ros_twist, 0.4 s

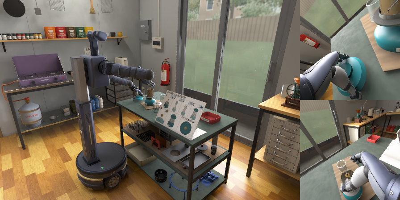R 555 -140 981, 61 34 -72, 48 -88 0, 93, tips 15 -7 124, 21 101 125, 4 101 125, -13 101 122, -27 99 105. L 545 61 765, 0 0 -100, -100 -1 0, 96, tips 15 21 119, 21 -109 123, 4 -110 124, -12 -107 121, -28 -103 103. Base. Camera -606 -1650 1503, 57 74 -35, 79 -61 -1

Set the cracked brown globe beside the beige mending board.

right_twist: {linear: {x: 0.012, y: 0.006, z: -0.042}, angular: {x: 0.00, y: 0.00, z: 0.00}}
right_gripper: {position: 0.093}
right_thumb: {thumb_x: 0.000, thumb_y: 0.000, thumb_z: 0.000}
right_index: {index_x: 0.000, index_y: 0.000, index_z: 0.000}
right_middle: {middle_x: 0.000, middle_y: 0.000, middle_z: 0.000}
right_ring: {ring_x: 0.000, ring_y: 0.000, ring_z: 0.000}
right_little: {little_x: 0.000, little_y: 0.000, little_z: 0.000}
left_twist: {linear: {x: 0.000, y: 0.000, z: 0.000}, angular: {x: 0.00, y: 0.00, z: 0.00}}
left_gripper: {position: 0.096}
left_thumb: {thumb_x: 0.000, thumb_y: 0.000, thumb_z: 0.000}
left_index: {index_x: 0.000, index_y: 0.000, index_z: 0.000}
left_middle: {middle_x: 0.000, middle_y: 0.000, middle_z: 0.000}
left_ring: {ring_x: 0.000, ring_y: 0.000, ring_z: 0.000}
left_little: {little_x: 0.000, little_y: 0.000, little_z: 0.000}
cmd_vel: {linear: {x: 0.000, y: 0.000}, angular: {z: 0.000}}
